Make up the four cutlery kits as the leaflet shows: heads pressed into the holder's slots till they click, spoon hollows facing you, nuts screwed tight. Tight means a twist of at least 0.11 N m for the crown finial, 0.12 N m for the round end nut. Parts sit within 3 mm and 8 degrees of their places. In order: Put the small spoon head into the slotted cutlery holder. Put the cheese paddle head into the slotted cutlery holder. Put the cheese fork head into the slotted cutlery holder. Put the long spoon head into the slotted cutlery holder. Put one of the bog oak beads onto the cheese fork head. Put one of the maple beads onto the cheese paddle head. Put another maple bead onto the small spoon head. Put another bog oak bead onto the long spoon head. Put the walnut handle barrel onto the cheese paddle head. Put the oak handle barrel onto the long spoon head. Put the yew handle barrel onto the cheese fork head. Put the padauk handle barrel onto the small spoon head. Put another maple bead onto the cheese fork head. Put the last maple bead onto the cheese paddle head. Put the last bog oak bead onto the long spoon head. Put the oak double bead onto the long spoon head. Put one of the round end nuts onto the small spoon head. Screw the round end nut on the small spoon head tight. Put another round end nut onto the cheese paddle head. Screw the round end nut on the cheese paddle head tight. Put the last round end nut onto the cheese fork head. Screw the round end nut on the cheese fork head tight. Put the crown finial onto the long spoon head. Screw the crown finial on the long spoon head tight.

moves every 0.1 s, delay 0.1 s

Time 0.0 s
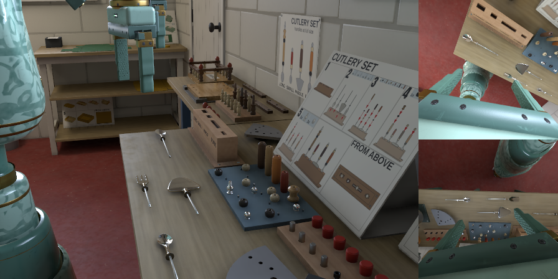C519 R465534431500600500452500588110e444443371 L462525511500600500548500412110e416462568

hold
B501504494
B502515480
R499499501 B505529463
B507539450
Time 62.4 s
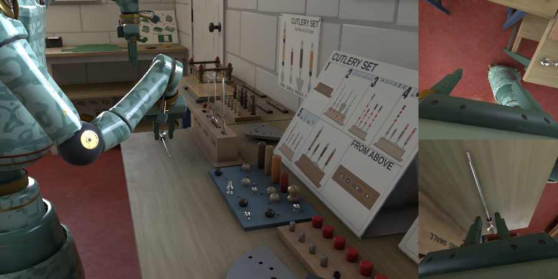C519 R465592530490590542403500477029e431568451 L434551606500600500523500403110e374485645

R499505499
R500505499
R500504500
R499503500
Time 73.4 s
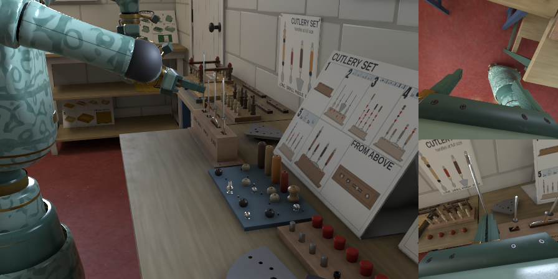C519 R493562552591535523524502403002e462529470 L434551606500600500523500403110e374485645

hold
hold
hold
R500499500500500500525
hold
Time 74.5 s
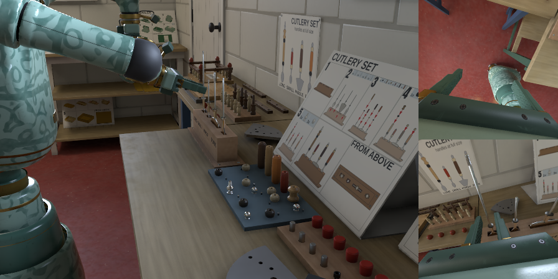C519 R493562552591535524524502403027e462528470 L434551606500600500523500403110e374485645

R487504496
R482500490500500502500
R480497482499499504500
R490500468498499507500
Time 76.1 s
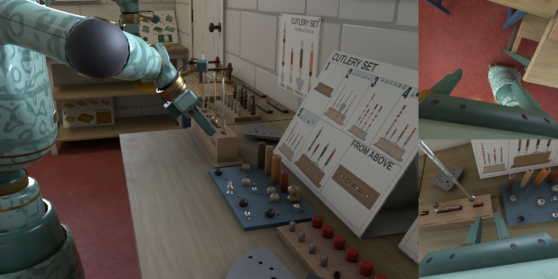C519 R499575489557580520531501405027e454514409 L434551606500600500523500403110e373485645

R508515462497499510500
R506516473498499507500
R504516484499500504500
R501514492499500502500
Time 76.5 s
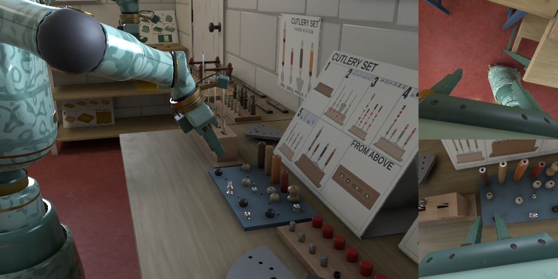C519 R503582473545588517533502405027e449511401 L434551606500600500523500403110e373485645

R500510497
R500505500
hold
R499500500
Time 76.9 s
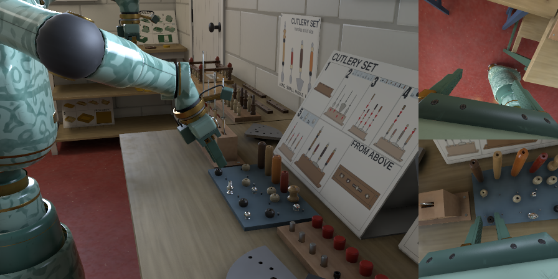C519 R504587471543589517533502406027e449513401 L434551606500600500523500403110e373485645

R499500500
hold
hold
R500502499500500498500
R500504499501500497500
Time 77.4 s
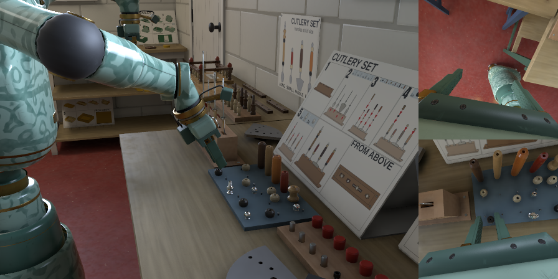C519 R504587471543589516533502405027e449513401 L434551606500600500523500403110e374485645

R500507499501500498500
R500508499500500498500
R500508499
R500506500
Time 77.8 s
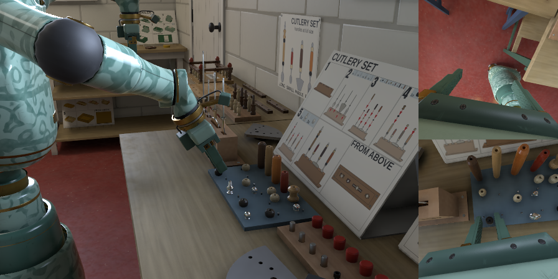C519 R504590471546587517533501406027e448515401 L434551606500600500523500403110e374485645

R499504500
hold
hold
hold
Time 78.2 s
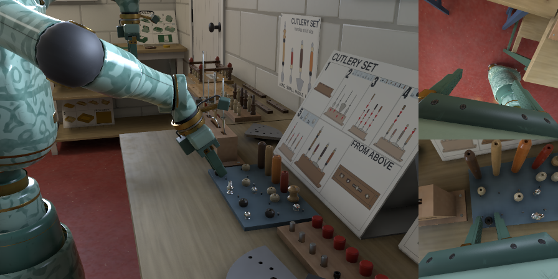C519 R504592471547587517533501405027e448516401 L434551606500600500523500403110e374485645

R500499500500500500473
hold
hold
hold
R499496500
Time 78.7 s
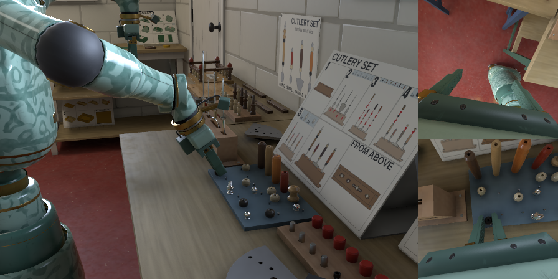C519 R504592471547587517533501405017e448516401 L434551606500600500523500403110e374485645

R499490500
R498481502
R497473504
R495466510500501501500
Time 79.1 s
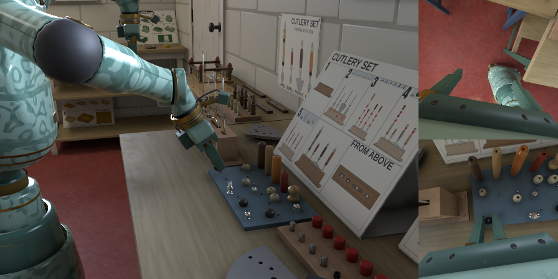C519 R504588471547587517533501406017e448514400 L434551606500600500523500403110e374485645

R493460518500502501500
R492456524500502501500
R492455527500503502500
R493455528499503502500e518476520
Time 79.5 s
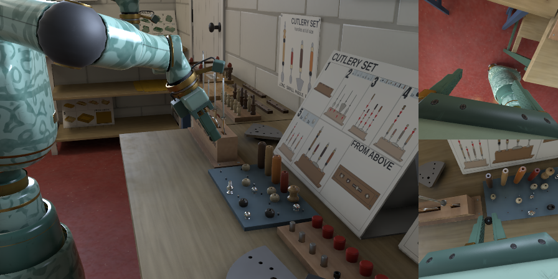C519 R501571478547587516530502405017e450508402 L434551606500600500523500403110e374485645

R495455528499502501500e518473524
R498456528500502501500
R501460526500502502500
R505466522500502501500
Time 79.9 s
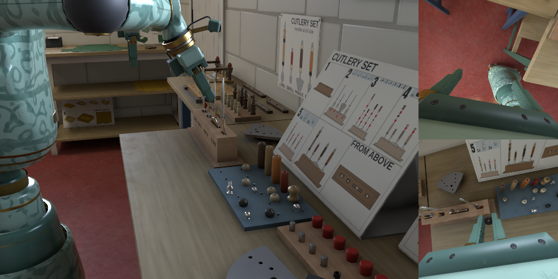C519 R499551490545588514527502404017e457497411 L434551606500600500523500403110e374485645

R508475517
R509484512500501500500
R508489508
R506493505
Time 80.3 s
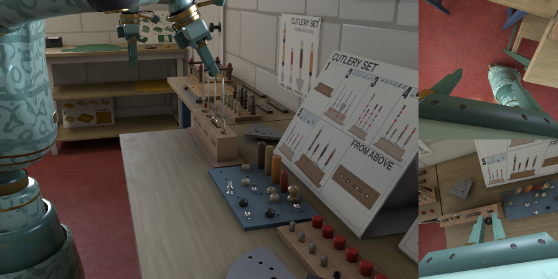C519 R502540498544589513524502403017e461491419 L434551606500600500523500403110e374485645

hold
hold
hold
hold
hold
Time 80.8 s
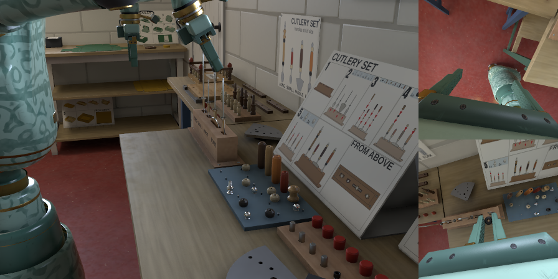C519 R503538499545589513524502403017e462490421 L434551606500600500523500403110e374485645

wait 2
R501500500
R502501500
R503502501
R504501501
R504501501
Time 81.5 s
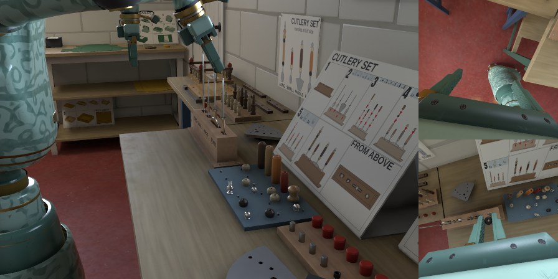C519 R504539500545589513524502403017e462490421 L434551606500600500523500403110e374485645

R504502501499500500500
R504502501
R503501501
R503501501
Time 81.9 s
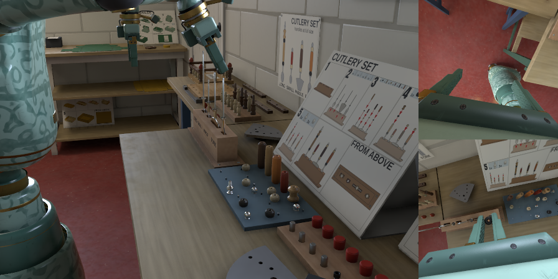C519 R506540500545589512524501403017e463491423 L434551606500600500523500403110e374485645

R503502500
R502503500
R500503500
R499503500
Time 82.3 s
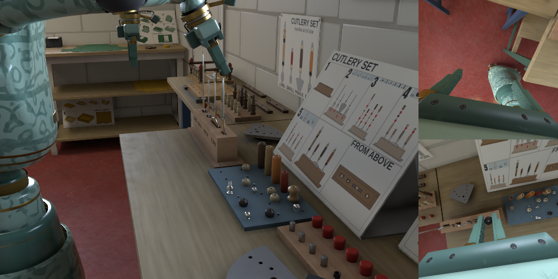C519 R508541500545589512524501403017e463492423 L434551606500600500523500403110e374485645

R500503500
R500503500
R499503500
R499503500
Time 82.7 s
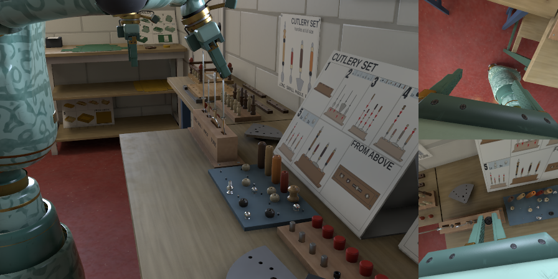C519 R508542501545589512524501403017e463493423 L434551606500600500523500403110e374485645

R500503499
R500502499
hold
hold
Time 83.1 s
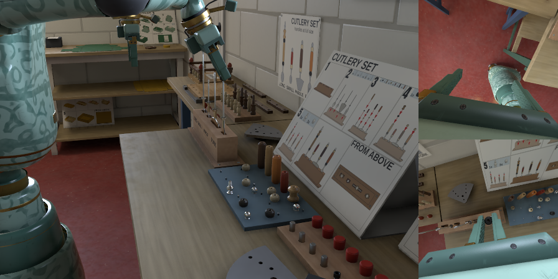C519 R508544500545589512524501403017e463493423 L434551606500600500523500403110e374485645

R499505500
R500510500
R500514500
R500516500
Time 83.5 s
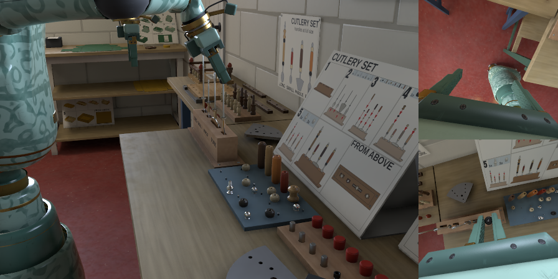C519 R508546500545589512524501403017e463495423 L434551606500600500523500403110e374485645

R500518500
R500519500
R500520500
R500520500
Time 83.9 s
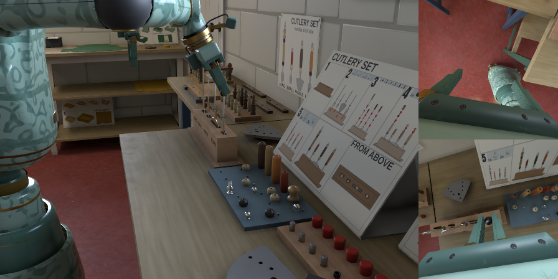C519 R508555501544589512524501403017e464500424 L434551606500600500523500403110e374485645

R500518500
R500517500
R500514500
R500511500
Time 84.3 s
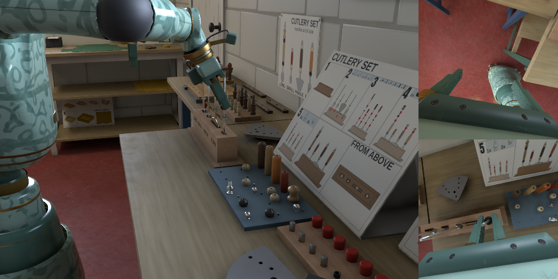C519 R508563501544589512524501403017e464505424 L434551606500600500523500403110e373485645

R500507500
hold
hold
hold
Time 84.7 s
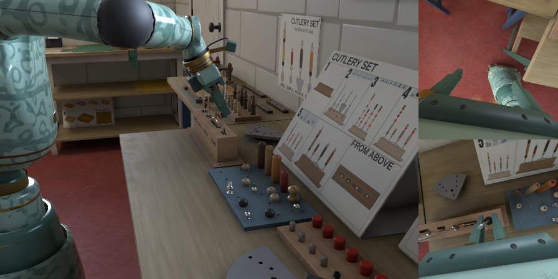C519 R508566501544589512524501403017e464506425 L434551606500600500523500403110e373485645

hold
hold
R501499500
hold
hold
R500498500500501500514
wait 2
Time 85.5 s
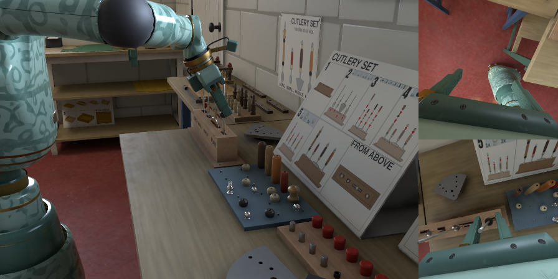C519 R508566501544589512524501403031e464506425 L434551606500600500523500403110e373485645

R500500500
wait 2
R498500500
R494500499
R489500497
R486500495
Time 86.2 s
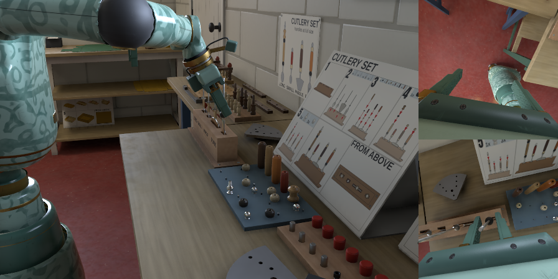C519 R507566501544589512523501403031e464506424 L434551606500600500523500403110e374485645

R485501492
R489504485500501500500
R496508478500502499500
R504510473500503499500e490501480
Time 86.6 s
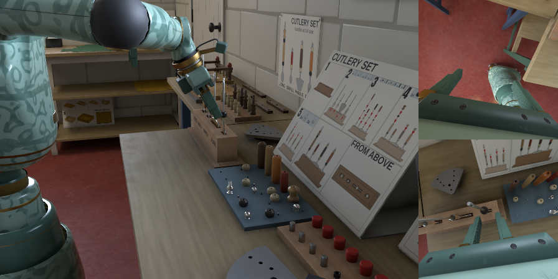C519 R502567497545589511523501403031e462506420 L434551606500600500523500403110e373485645

R509511469500504500500
R514513464501504500500
R517516459501504499500
R518516457500505499500
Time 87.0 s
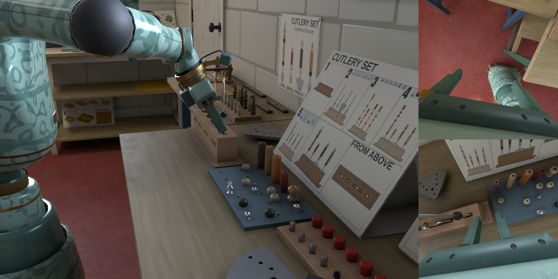C519 R506572483546588510518501402031e457507410 L434551606500600500523500403110e373485645

R518516457500505499500
R517515461501505499500
R515515466501504499500
R511513474500503499500
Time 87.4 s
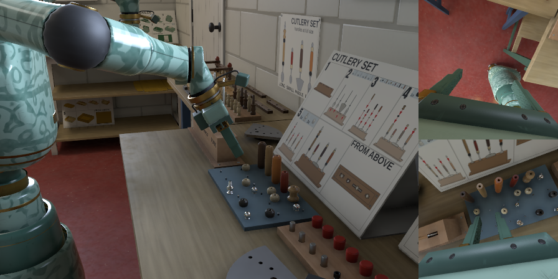C519 R515579465548588507510502401031e450510402 L434551606500600500523500403110e373485645

R508511482500502499500
R504510491
R501509497
R499505500
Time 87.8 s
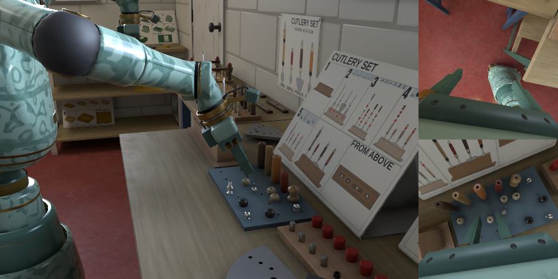C519 R519585456549587506507502400031e448512400 L434551606500600500523500403110e373485645

R499501500
hold
R500500500500501500500
hold
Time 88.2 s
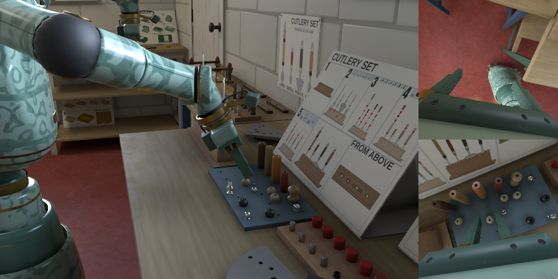C519 R518586456549587505507502400031e448513400 L434551606500600500523500403110e373485645

hold
hold
R500504500499500501500
R502509500
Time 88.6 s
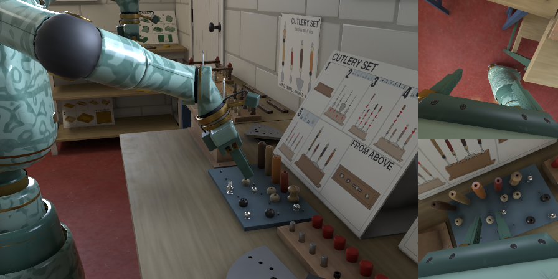C519 R519587456549587505507502400031e448513400 L434551606500600500523500403110e374485645

R502510500499500501500
R500508500
R499507500
R500506500
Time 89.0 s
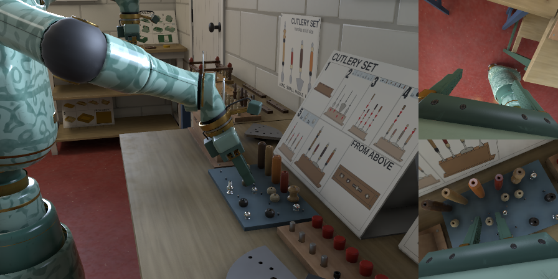C519 R519591456547588504507501400031e449515402 L434551606500600500523500403110e373485645

R500503500
hold
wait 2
R500500500500500500469
hold
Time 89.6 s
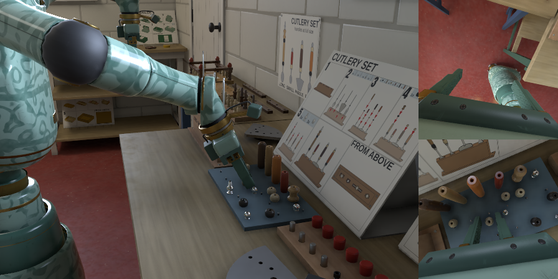C519 R519592456547588504507501400031e450515403 L434551606500600500523500403110e373485645

hold
hold
R499495500
R499489500
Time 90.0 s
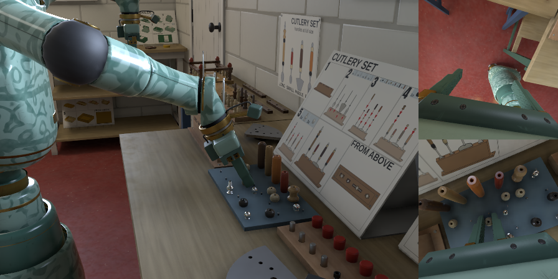C519 R519592456547588504507501400017e450515402 L434551606500600500523500403110e373485645

R498481502
R494474507e499486496
R489468514500499500500
R483465524500498501500
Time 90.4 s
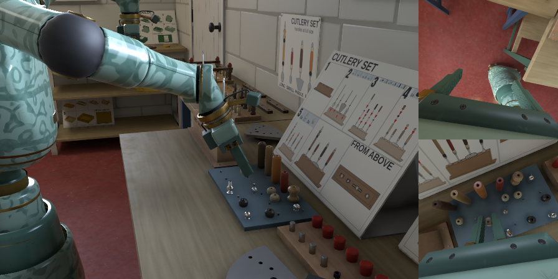C519 R518585458548588504507501400017e449512401 L434551606500600500523500403110e373485645

R480464531500497501500
R479465534500497501500
R480466538500497501500
R482466540500497501500
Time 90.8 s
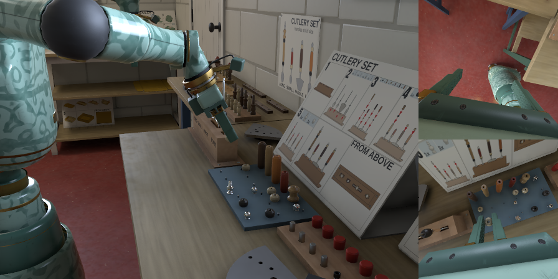C519 R509567472547588506511501401017e453505404 L434551606500600500523500403110e374485645

R484467541499496501500
R486469542499496501500
R488469544500496500500e518479532
R491470545500496500500e517478536
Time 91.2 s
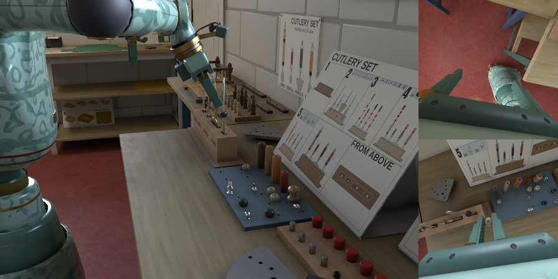C519 R502555488546588508516500401017e458499413 L434551606500600500523500403110e374485645

R493473545500497501500e515481537
R496477544500497501500e512483536
R499481538501497500500
R500486529501497499500
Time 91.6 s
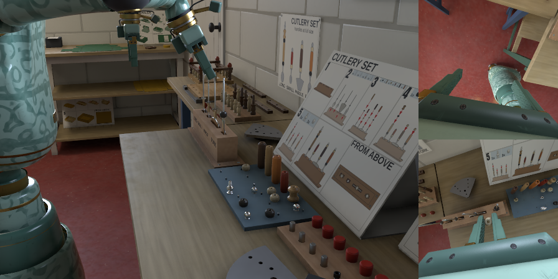C519 R499543508545589510521500402017e465490430 L434551606500600500523500403110e374485645

R500490521500498500500
R500493515500499500500
R500495509
hold
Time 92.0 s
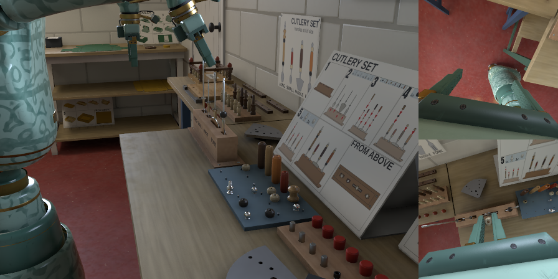C519 R499538518544589511523500403017e467487439 L434551606500600500523500403110e374485645

R499499500
hold
hold
hold
hold
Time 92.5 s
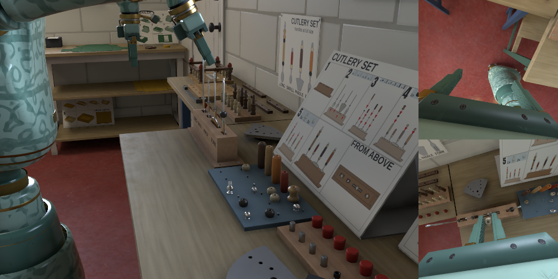C519 R499538519545589511523501403017e467487440 L434551606500600500523500403110e374485645

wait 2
R500500500
R502500500
R503501501
R504501501
R504502501
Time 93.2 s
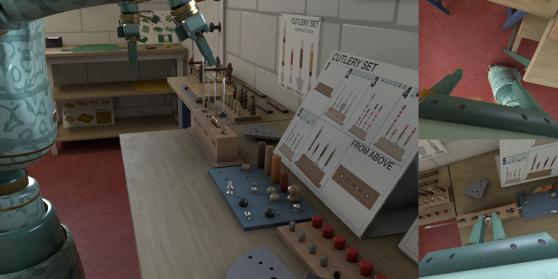C519 R500538519545589511524501403017e467488440 L434551606500600500523500403110e374485645

R503502501
R503501501
R504501501
R504502501
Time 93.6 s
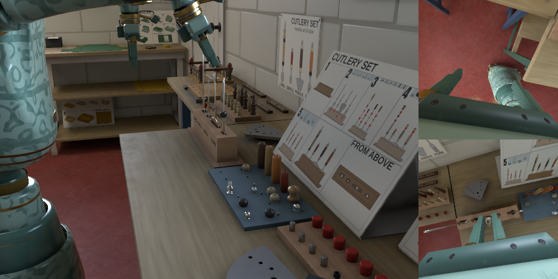C519 R502539520545589511523501403017e467489441 L434551606500600500523500403110e374485645

R503503500
R502503500
R501502500
R500502500
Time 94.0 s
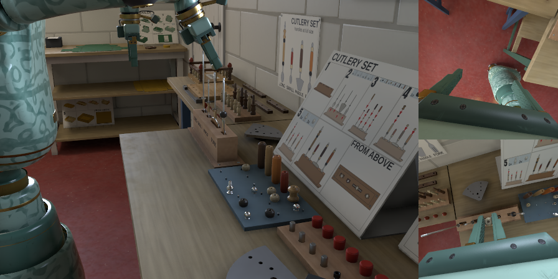C519 R503541520545589511523501403017e467490441 L434551606500600500523500403110e374485645

R499503500500499500500
R499503500
R500503500
R500503500
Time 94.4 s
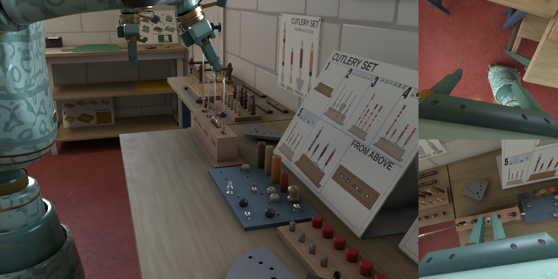C519 R503542520545589512524501403017e467491441 L434551606500600500523500403110e374485645

R499503500
R499503499
R500503499
hold
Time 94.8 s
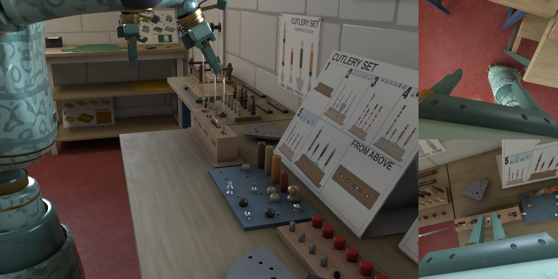C519 R503543520544589512524501403017e468492441 L434551606500600500523500403110e374485645

hold
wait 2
R500504500
R500510500
R500514500
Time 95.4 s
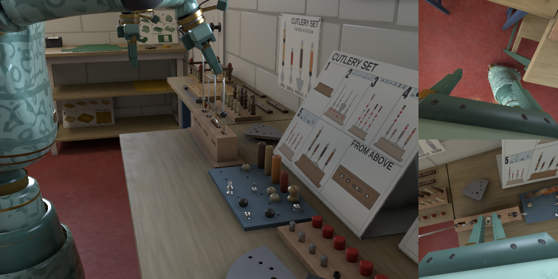C519 R503544520544589512524501403017e468492441 L434551606500600500523500403110e374485645

R500516500
R500518500
R500520500
R500520500
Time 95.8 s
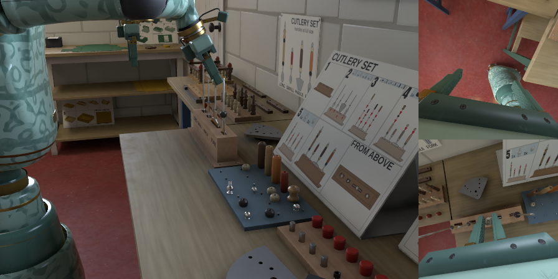C519 R504553520544589512524501403017e468498442 L434551606500600500523500403110e374485645

R500519500
R500518500
R500517500
R500515500
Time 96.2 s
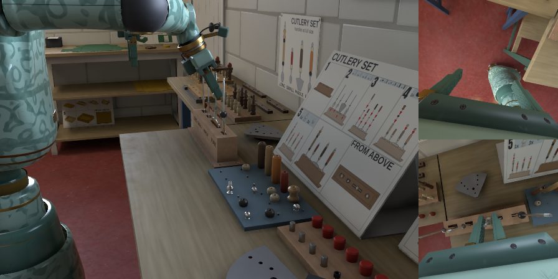C519 R504560520544589512524501403017e468502442 L434551606500600500523500403110e374485645

R500512500
R500506500
hold
hold
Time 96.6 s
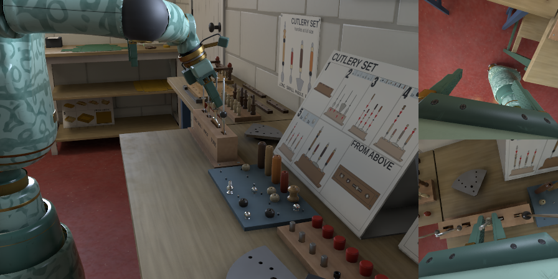C519 R504566521544589512524501403017e468505442 L434551606500600500523500403110e374485645

R500500500500501500512
hold
hold
hold
hold
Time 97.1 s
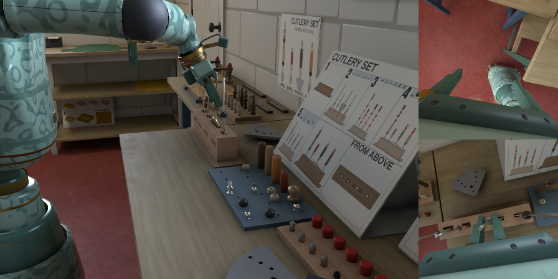C519 R504566521544589511524501403017e468505443 L434551606500600500523500403110e374485645

hold
hold
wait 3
R498499499
R494499498
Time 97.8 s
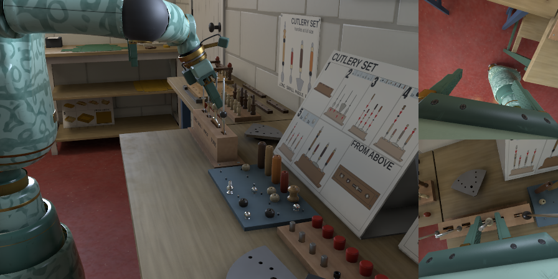C519 R504566521545589512524501403029e468505443 L434551606500600500523500403110e374485645

R490500497
R488500497
R487499496
R485498492500499500500
